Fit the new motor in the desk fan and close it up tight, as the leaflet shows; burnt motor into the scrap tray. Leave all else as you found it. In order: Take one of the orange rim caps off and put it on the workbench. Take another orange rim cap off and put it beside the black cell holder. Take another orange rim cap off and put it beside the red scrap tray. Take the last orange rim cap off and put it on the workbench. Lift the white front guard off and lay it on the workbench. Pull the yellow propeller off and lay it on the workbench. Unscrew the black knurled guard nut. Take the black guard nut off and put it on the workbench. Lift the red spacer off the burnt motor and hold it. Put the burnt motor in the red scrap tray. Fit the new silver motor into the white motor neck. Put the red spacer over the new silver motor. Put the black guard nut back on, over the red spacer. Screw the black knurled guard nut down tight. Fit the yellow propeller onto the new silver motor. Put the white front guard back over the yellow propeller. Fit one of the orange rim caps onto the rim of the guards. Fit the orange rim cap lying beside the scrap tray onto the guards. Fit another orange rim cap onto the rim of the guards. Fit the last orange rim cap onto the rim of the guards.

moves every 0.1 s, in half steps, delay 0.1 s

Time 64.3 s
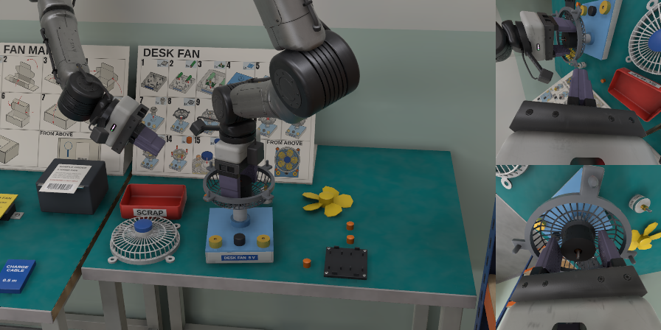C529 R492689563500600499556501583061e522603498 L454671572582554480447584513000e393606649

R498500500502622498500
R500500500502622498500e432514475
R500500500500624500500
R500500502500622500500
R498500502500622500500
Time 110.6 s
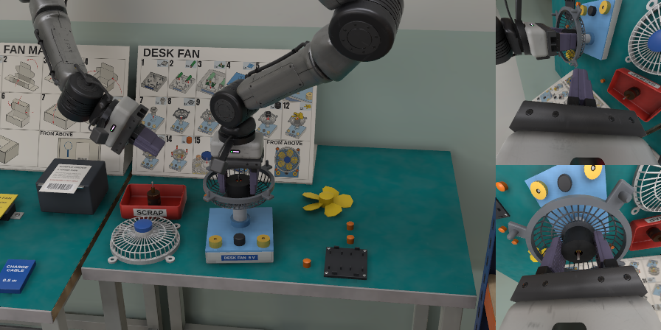C529 R492689563500600500401500514048e544592525 L454671572582554480447584513000e388605646

R500500500500560500500
R500500500500588500500
R500500500500608502500
R500500500500618502500
R502500500500618500500
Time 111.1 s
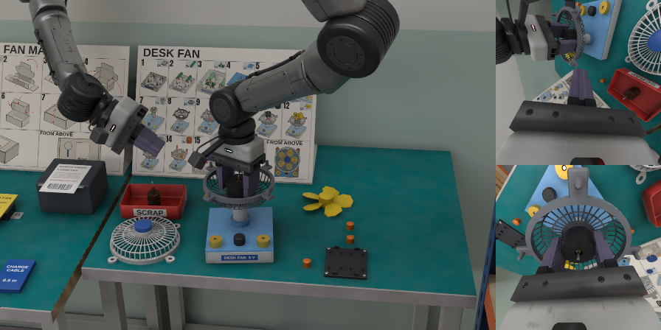C529 R492689563500600500425500566048e538596515 L454671572582554480447584513000e388606646

R502500500500618500500
R502500498500620502500e454518452
R502500498500620500500
R502500498500618500500
R501500496500618502500
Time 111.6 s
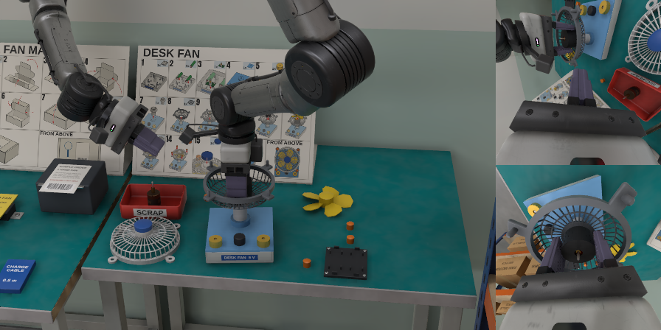C529 R492689563500600500521500598048e526601502 L454671572582554480447584513000e388605646

R501500496500618500500
R499500496500620500500
R499500496500620500500
R499500496500618500500
R499500496500618500500e430512480
